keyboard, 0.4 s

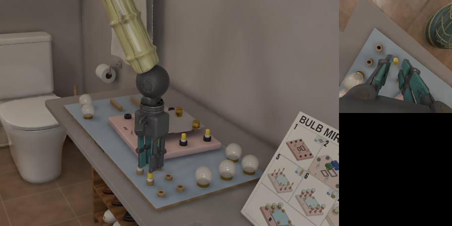R -29 567 1033, 0 100 0, -77 0 64, 26. Camera 652, 1 38 93, 100 -4 0

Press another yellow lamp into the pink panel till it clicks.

> a1 f28 w2
